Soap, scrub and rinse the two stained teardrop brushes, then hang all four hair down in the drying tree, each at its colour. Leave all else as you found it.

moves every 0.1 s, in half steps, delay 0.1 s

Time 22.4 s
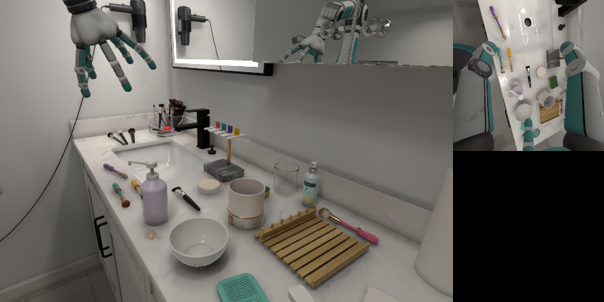C520 R430509411520590539592497460158t500410647i585472647m553573647r447573647l415472647e324442348

hold
R503502508498498499500t500501500i499500500m500499500r500499500l501500500
R504506520494496499500t500501500i499500500m500499500r500499500l501500500
R509514542486492498500t500503500i497501500m498497500r502497500l503501500
R515522570478488494500t500507502i490503503m494492503r506492503l510503503
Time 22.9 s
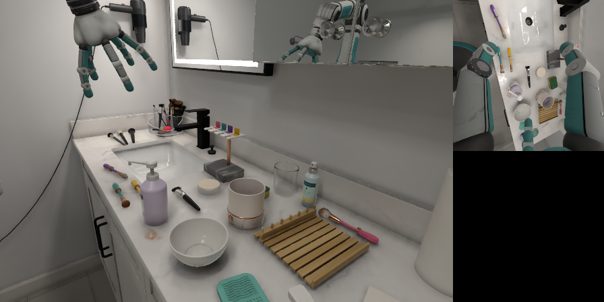C520 R431511415520592534593494464158t500412647i584472647m552571647r448571647l416472647e328441349

R519528589476486490500t500501500i499501500m499500500r501500500l501501500
R518532600477488489500t500502499i498501499m499499499r501499499l502501499
R519534603480492486500t500502498i499500498m499500498r501499498l501500498
R518536604485496484500t500503499i498501499m499498499l502501499
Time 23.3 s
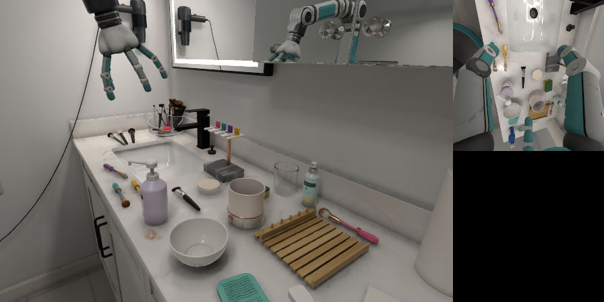C520 R435518436525595519595481474152t500416647i579474647m549568647r451568647l421474647e344440358

R518536604492500485500t500504500i496501500m498497500r502497500l504501500
R518536604495506487500t500504500i495502500m497496500r503496500l505502500
R519538607503512488500t500504500m497496500r503496500
R520538610509518491500t500503500i496501500m497496500r503496500l504501500
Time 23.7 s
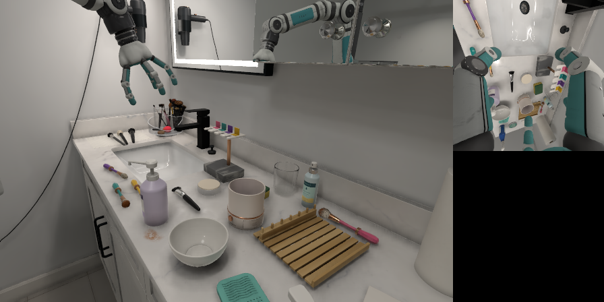C520 R439526459535593514591470471141t500421646i574476647m546564647r454563647l426476647e355443373

R520538610514522494500t500505500i496501500m497496500r503496500l504501500
R522538611520524496500t500503500i496501500m497496500r503496500l504501500
R523538609521522497500t500505500i496502500m497496500r503496500l504502500
R526536608522518495500i496502500m497496500r503496500l504502500
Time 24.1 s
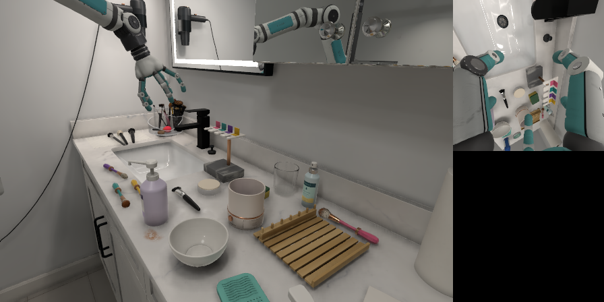C520 R444535484540590518584472453131t500426646i570477647m543559647r457559647l430477647e364451391

R526536606522514495500t500505500i495502500m497496500r503496500l505502500
R525536605520510496500t500507500i495501500m497496500r503496500l505501500
R526534606520506496500t500510500i495501500m497496500r503496500l505501500
R527532604520504494500i495501500m497496500r503496500l505501500
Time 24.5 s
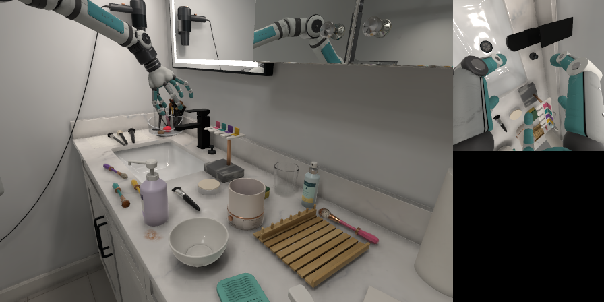C520 R449543508544586526579477443118t500434646i564479647m539555647r461554647l436479647e371463406

R526530597519502493500t500507500i495502500m497496500r503496500l505502500
R524528589519500493500t500499500i495502500m497496500r503496500l505502500
R520520570516498494500t500499500i495502500m497496500r503496500l505502500
R515512543511500496500t500499500i496501500m498496500l504501500
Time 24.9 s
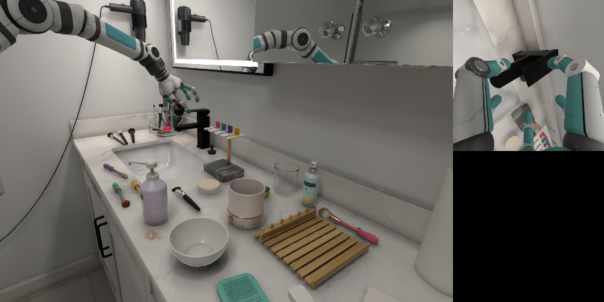C520 R454550528548581535578480440108t500437646i559481647m536550647r464550646l441481647e375477418

R510502520506500496500t500502500
Rt500503500r501499500
Rt500503500i495502500m497496500r503496500l505502500
R502498496t500509500i487504499m491489499r508488499l513504499
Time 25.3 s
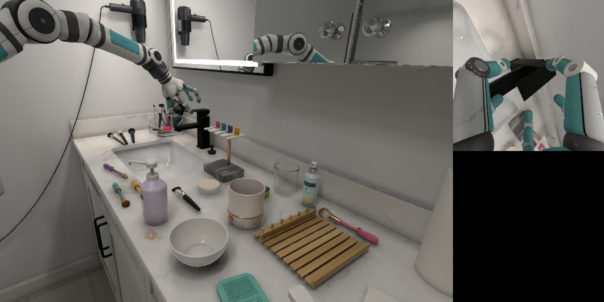C520 R455550531549579537577481440102t500440646i556482647m535547647r466547647l444482647e376479420

Rt500501500i501500500m500501500r499500500l499500500
R506498501i504499500r498503500l496499500
R516496508t500497500
R528496516i503499500m502503500l497499500
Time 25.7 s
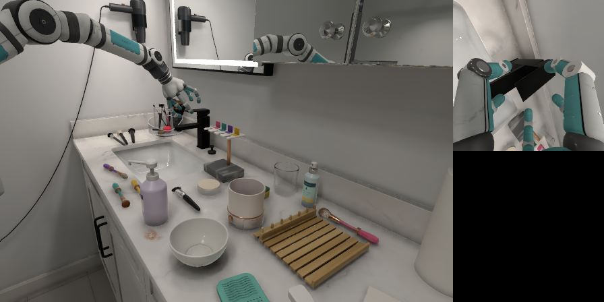C520 R456550532549579537577481440100t500441646i555482647m534547647r466546646l445482647e377481420

R536496522
R536496522
R531492519
R522484515
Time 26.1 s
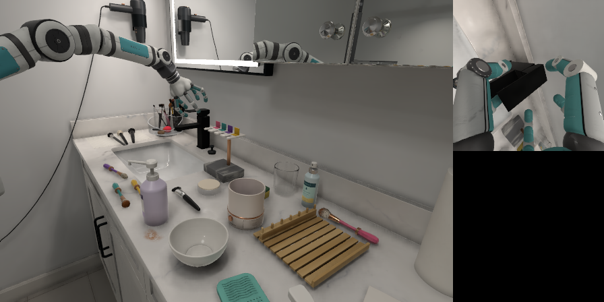C520 R464549537549579537577481440101t500441646i556482647m534547647r466547646l444482647e382493425

R514474509
R507472503
R506472501
R504482500l503501500
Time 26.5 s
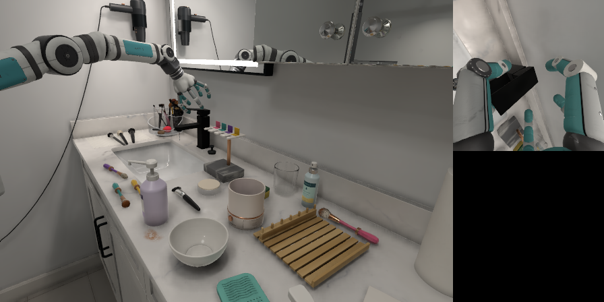C520 R466545539549579537577481440101t500441646i556482647m534547647r466547646l442481647e383500427

R501490498l504501500
hold
Rl505501500
hold
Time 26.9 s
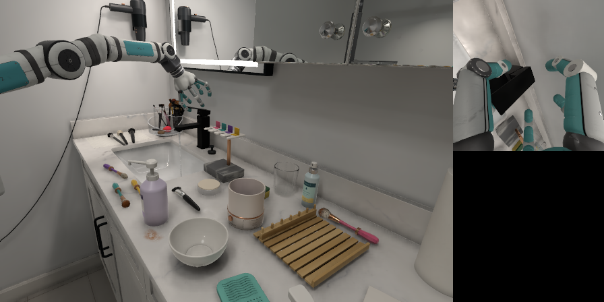C520 R466544539549579537577481440101t500441646i556482647m534547647r466547646l442481647e384502428

R493500492l505501500
R484506483r500499500l503501500
R470506474t500501500i499500500m499499500r501499500
R459504465t500506499i491503499m495493499r505493499l507502499
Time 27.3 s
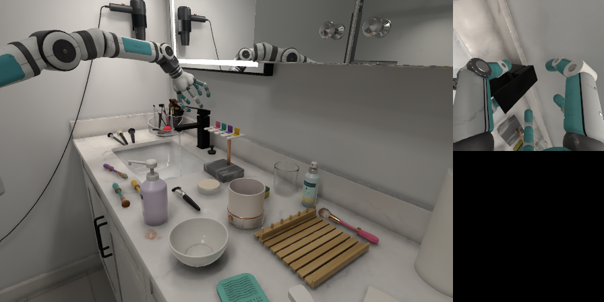C520 R463545536549579538577480440101t500441646i556482647m534547647r466547646l446482647e381491424

R452508452495494502500t500501500i499500500m499499500r501499500l501500500
R448518433484484501500t500503500i497501500m498498500r502498500l502501500
R450530416472472502500i499500500m499499500r500499500l501500500
R452540401465460503500t500509500i488504499m493490499r507490499l512504499
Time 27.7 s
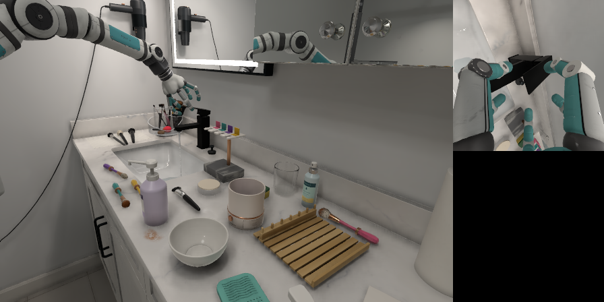C520 R453549523545582534584475451093t500445646i552483646m532544646r468544646l449483646e375473415

R454546393462454504500t500501500i499500500m500499500r500499500l501500500
R455546391462450504500t500502500i498501500m499498500r501498500l502501500
R453546391464448505500t500503501i498501501m499499501r501499501l501501501
R452546392466446506500t500505500i494502500m496495500r504495500l506502500
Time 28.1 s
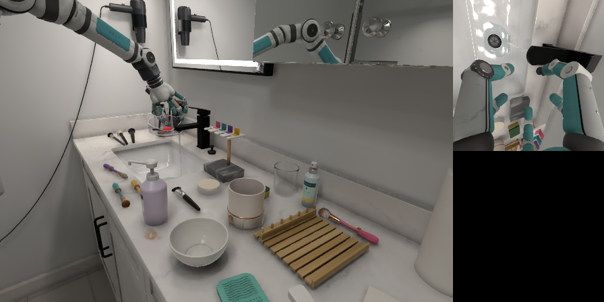C520 R442559500533591526595469492084t500449646i547485646m529540646r471540646l453485646e372462405

R450546392469444505500t500511498i485505497m491487497r509488497l515505497
R450544392471440506500t500501500i499500500m499499500r501500500l501500500
R448542391473436505500t500502501i499500501m500499501r500500501l500500501
R448540391474432503500t500503501i501500502m500501502r500500502l499500502
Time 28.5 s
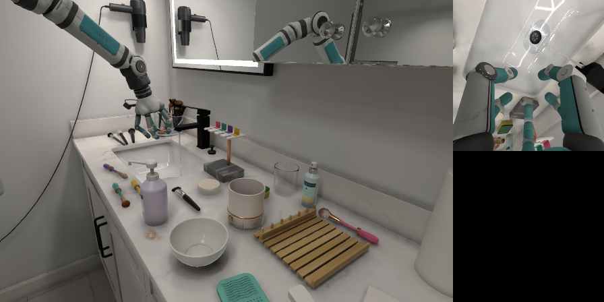C520 R431569477521596518588474539072t500455646i540487646m525535646r475535646l460487646e369455395

R448542392476428504500t500507498i490503498m494492498r506492498l510503498
R448542392477426507500t500501500i499500500m499499500r500499500l501500500
R450542392477424507500t500502500i498501500m499498500r501499500l502500500
R449542393480422506500t500503501i498501501m499498501r501499501l502501501
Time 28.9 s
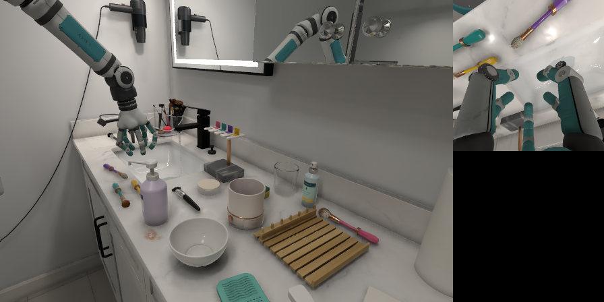C520 R419578454510599510554486583064t500459646i537488646m523532646r477532646l463488646e365450387

R452542397481424507500
R457538406484430510500t500505500i495501500m497496500r502497500l504502500
R466530424489444510500t500505500i496501500m497497500r502496500l504501500
R476520448492462507500t500503499i496501499m498497499r502497499l504501499
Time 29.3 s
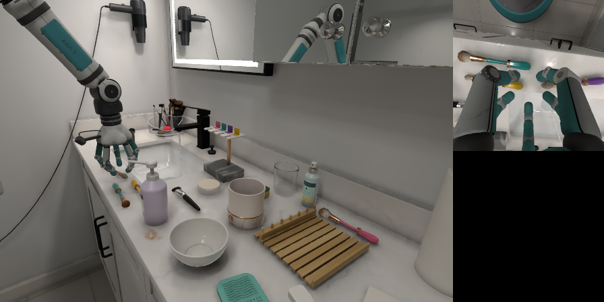C520 R410587434502600502507498600054t500465646i532489647m520528647r479529646l467490647e364448382

R485510471496478505500t500510497i486505495m491488495r509488495l514504495
Rt500501500i499500500m500499500r501499500l501500500
Rt500503499i496502499m497496499r503497499l504502499
R501500498t500497502i506498503m504505503r497504503l494498503
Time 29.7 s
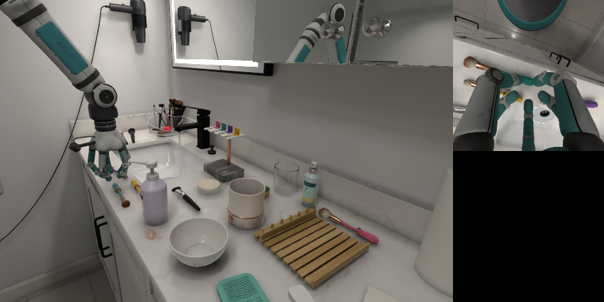C520 R408588430500600500497500600043t500469645i526491645m517523645r483524645l473491645e365447382

hold
hold
Ri502499500m501502500
R499496497l499500500
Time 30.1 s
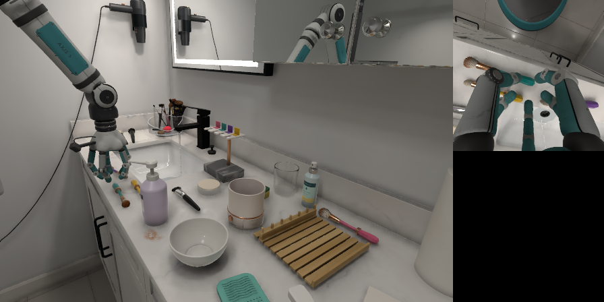C520 R408588430500600500497500600048t500468647i530490647m519526647r481526647l470490647e365448382

hold
hold
hold
R504514497500502500500
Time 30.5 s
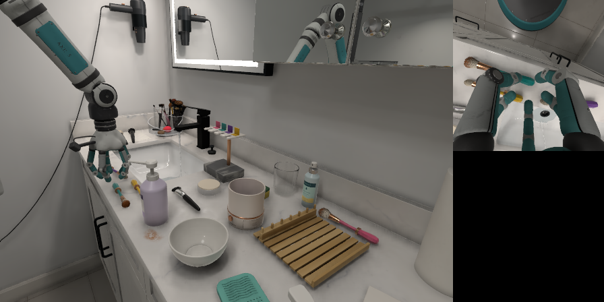C520 R408588430500600500497500600049t500468647i531490646m519526646r481526647l469490647e364447381

R505532498500504500500
R505542498500504500500
R505544498500504500500
R504538497
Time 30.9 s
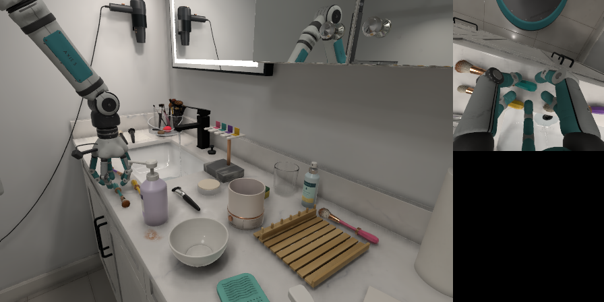C520 R409596430499600500500500600049t500468647i531490646m519526646r481526647l469490647e369451386

R501528498
R499512497501500498500
R497506496
Rt500499500r499501500
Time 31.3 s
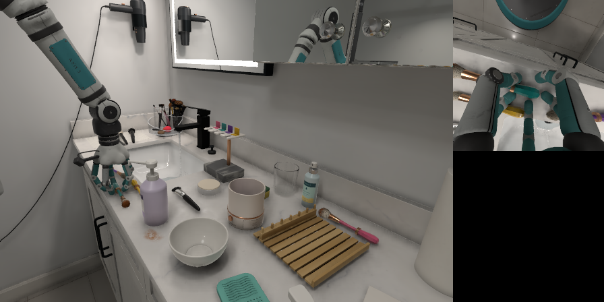C520 R409599430500600500500500600048t500468647i530490646m519527646r482526646l470490646e371452388

hold
Rt500501500i499500500m500499500r500499500l501501500
R499498497t500504500i496501500m498496500r502497500l504502500
R499492497
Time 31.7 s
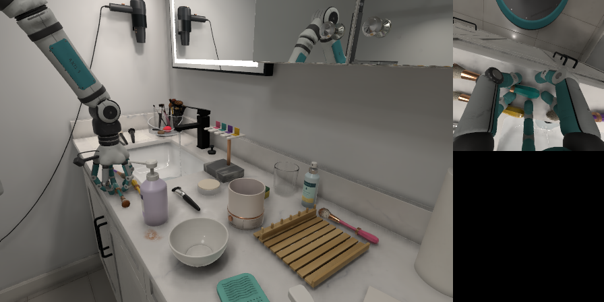C520 R409599430500600500500500600047t500469646i530490646m519526646r482525646l470490646e371452388

Rt500505500i496501500r502496500l504501500
R499494497t500504500i496502500m497497500r502496500l505501500
Rt500505500i496502500m497497500r502497500
Rt500505500i496502500m497497500r503497500l505501500
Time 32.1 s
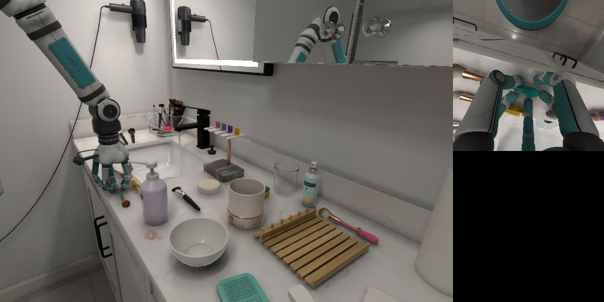C520 R409599430500600500500500600037t500475647i525492646m516522646r484521646l475492647e370452388

Rt500501500i496501500m501500500r503497500l501500500
Rt500499500i496501500m501500500r503497500
Ri496501500r503496500
Ri496501500r503496500
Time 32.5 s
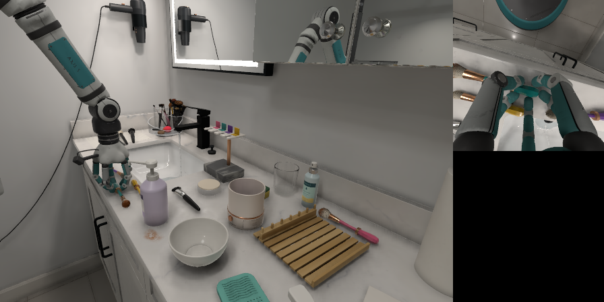C520 R409598430500600500500500600034t500475647i520493646m516522647r488518646l475492647e370452387

Ri496501500r503496500
Ri496501500r503496500
Ri495502500r503496500
Ri495502500r500500499
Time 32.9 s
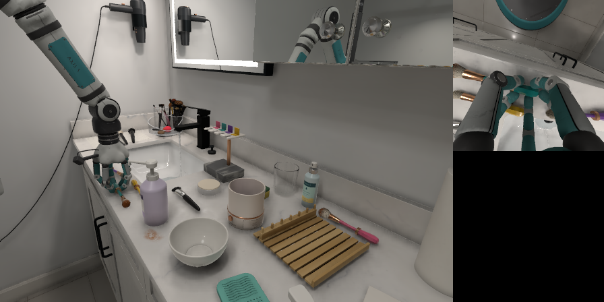C520 R409598430500600500500500600032t500474647i517494647m517522647r490514647l475492647e370452387

Rt500506498i494502497m495494497r504494496l508502497
Rt500511495i487504491m490488493r509487491l515505493
Rt500511495i485505490m490487493r510486491l516505492
Ri487506492m492489494l513502494
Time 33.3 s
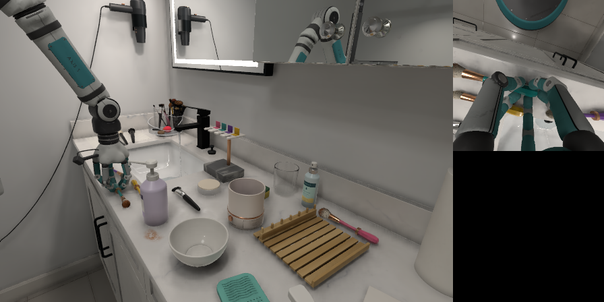C520 R409598430500600500500500600025t500478645i513494645m514519645r489512646l480497645e370452387

Ri490507493r512489491l510498495
Rl509497496
Ri490508493l510496496
hold
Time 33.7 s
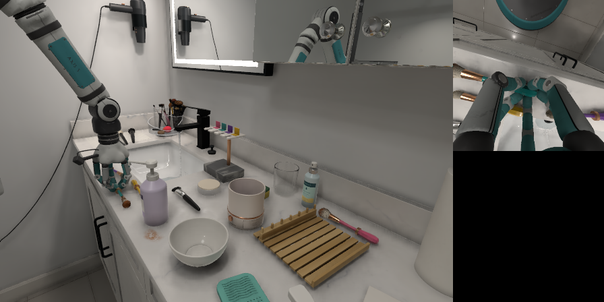C520 R409598430500600500500500600025t500478645i513494645m514518645r489512646l480497644e370452388

Rr513490491
hold
Ri491509493l510495497
hold
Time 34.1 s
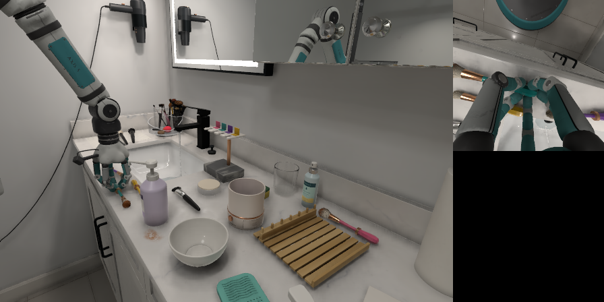C520 R409598430500600500500500600025t500478645i513494645m514518645r489512646l480496644e370452388

Rr514490491l510494497
hold
hold
R499490502i491510493m492491493l510493496
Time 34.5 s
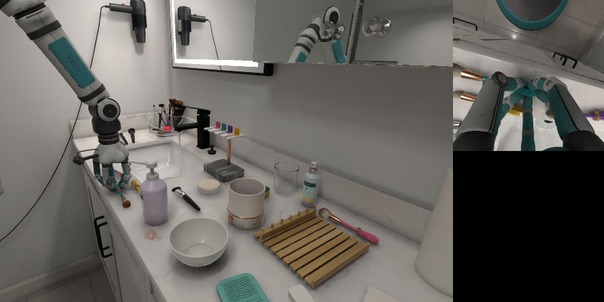C520 R409598430500600500500500600025t500478645i513494645m514518645r490512646l480496645e370452388

R498478504502498501500
R494460522509492500500r514491491l510492497
R487446545517482502500
R486442571522470504500
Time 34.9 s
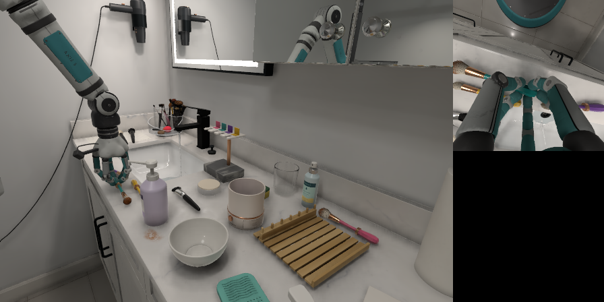C520 R408591435500600506494494600024t500478645i513494645m513518644r490511646l480495645e366449384

R493450592525462508500t500509495i489512492m492490494r516490489l512494495
R504470606524456514500t500511495i487512491m491489493r517488488l514494494
R515492616524450518500t500512494i486513490m489487492r518487486l516495492
R523510618529448518500i485513489m489487491r519487486
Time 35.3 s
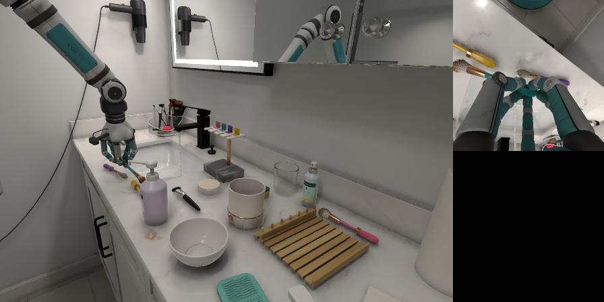C520 R408584458486597521465476590023t500479645i513494645m513518644r490511646l481495645e369452389

R528520618533448518500
R529520614540454517500m489486491
R529518614549462517500
R527512613562474514500
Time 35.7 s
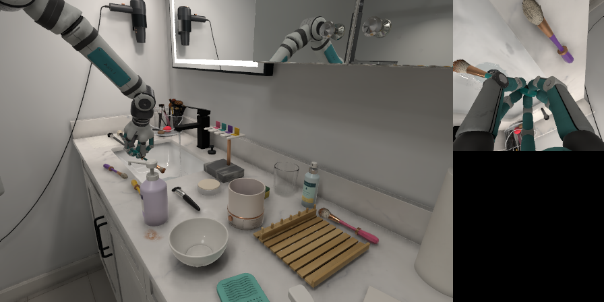C520 R413588484464585538443448563023t500479645i513494645m513518645r490511646l481495645e383467403

R525508614570484512500
R523502604568494506500i486514489l516494492
R522500593564502502500
R515498570551508500500
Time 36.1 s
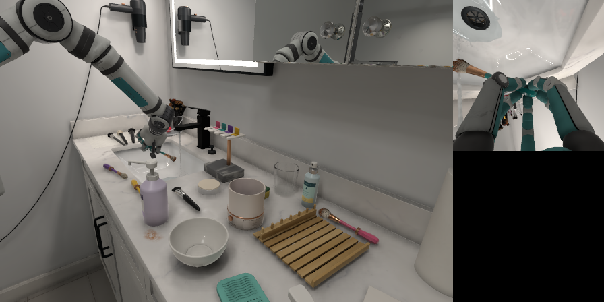C520 R417588508457557570442423527023t500479645i513494645m513518645r490511646l481495645e393482410

R508498544534508499500r520487485l516493492
R503498521518506500500
R502500505t500509495i490513492m492489493r518491488l512492494
Rt500507497i491511494m493491495r516492491l510493496
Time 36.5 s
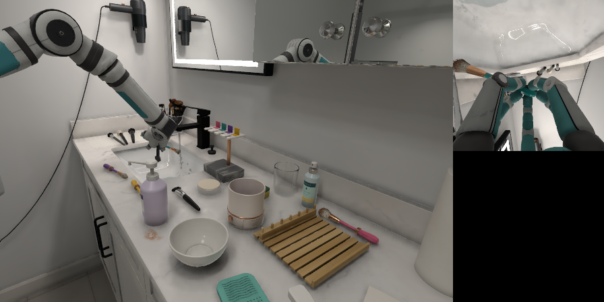C520 R419587515459546579443420517023t500479645i513494645m513518645r490511646l481494645e394487412

hold
Rt500507496i491511493
Rt500508496
hold
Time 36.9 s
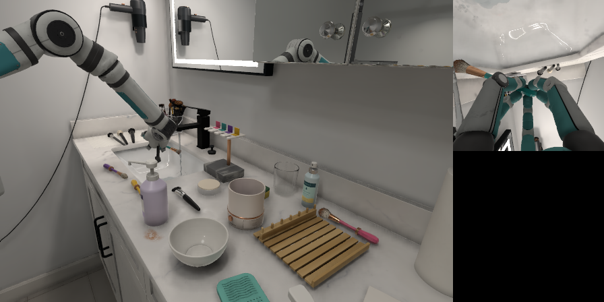C520 R419587515459545579443420517023t500479645i513494645m513518645r490511646l480494645e394487412

R496498498
hold
hold
hold
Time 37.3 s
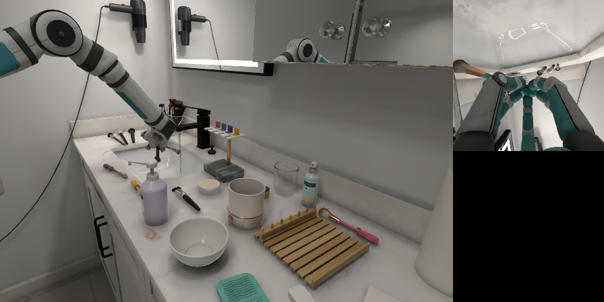C520 R418587515460545579443420517023t500479645i513494645m513518645r490511646l480494645e394487412

R504498491
R507498486
R510498483
R508498484
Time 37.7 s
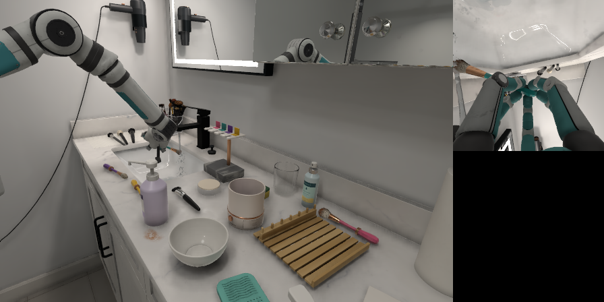C520 R420587513460545579443420517023t500479645i513494645m513518645r490511646l480494645e395486411

R505498489
hold
hold
hold
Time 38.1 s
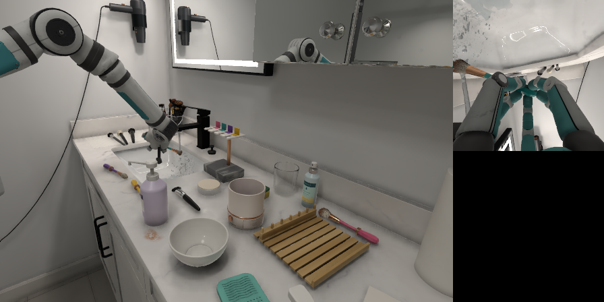C520 R421587511459545579443420517023t500479645i513494645m513518645r490511646l480494645e395486410

hold
hold
hold
hold
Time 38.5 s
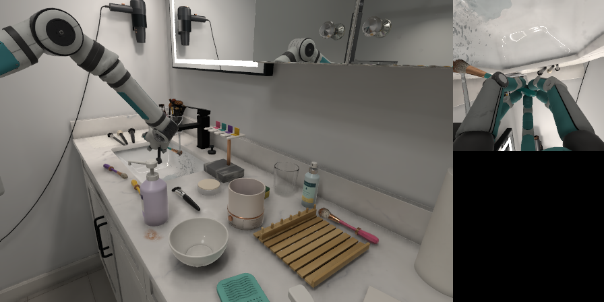C520 R421587511459545579443420517023t500479645i513494645m513518645r490511646l480494645e395486410

hold
Rm494490494r515492490
R501496494500502500500
R508492484497504501500
